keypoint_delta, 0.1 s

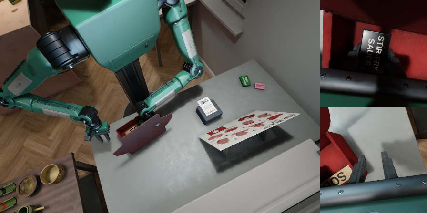R -404 902 251, 7 94 -34, -98 1 -19, 31. L -148 1027 351, 15 97 -21, -81 0 -59, 50. Base. Camera 1049, -9 89 44, 99 10 0

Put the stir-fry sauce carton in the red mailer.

R500500500500500500500500500 L502500502504500502496500497 B500500500
